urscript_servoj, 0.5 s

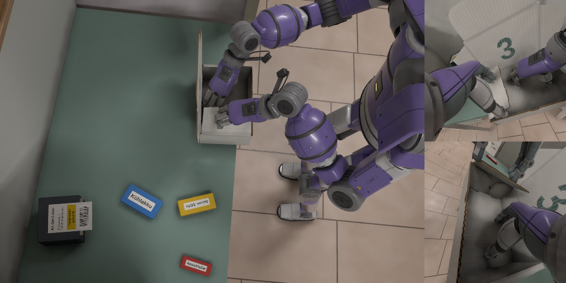R joints 29 21 -31 95 45 -66 -38, 427 -58 17, 6 -3 -100, 43 90 0, 79, tips 15 2 126, 21 95 126, 4 97 125, -13 99 122. L joints 19 12 -35 126 -9 -93 49, 382 46 117, 4 -15 -99, -98 -18 -1, 82, tips 17 1 125, 21 -96 125, 4 -96 125, -12 -96 122. Torso joints 520. Base. Camera 482 585 1354, -3 -35 -94, -100 -8 6
servoj([0.4980, 0.3683, -0.5367, 1.6590, 0.7853, -1.1491, -0.6634]) # right
rq_move(45) # right
set_thumb([0.015, 0.002, 0.126]) # right
set_index([0.021, 0.095, 0.126]) # right
set_middle([0.004, 0.097, 0.125]) # right
set_ring([-0.013, 0.099, 0.122]) # right
servoj([0.3254, 0.2094, -0.6142, 2.2034, -0.1526, -1.6256, 0.8527]) # left
rq_move(37) # left
set_thumb([0.017, 0.001, 0.125]) # left
set_index([0.021, -0.096, 0.125]) # left
set_middle([0.004, -0.096, 0.125]) # left
set_ring([-0.012, -0.096, 0.122]) # left
set_torso([0.520])
set_base([0.000, 0.000, 0.0000])

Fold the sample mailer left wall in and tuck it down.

servoj([0.4867, 0.3712, -0.5350, 1.6318, 0.7973, -1.1225, -0.6934]) # right
rq_move(25) # right
set_thumb([0.015, -0.003, 0.125]) # right
set_index([0.021, 0.097, 0.126]) # right
set_middle([0.004, 0.098, 0.125]) # right
servoj([0.1002, 0.3121, -0.8231, 2.1827, -0.7345, -1.2351, 1.1319]) # left
rq_move(35) # left
set_thumb([0.016, 0.002, 0.125]) # left
set_index([0.021, -0.095, 0.126]) # left
set_ring([-0.012, -0.097, 0.122]) # left
set_base([0.000, 0.000, -0.0001])
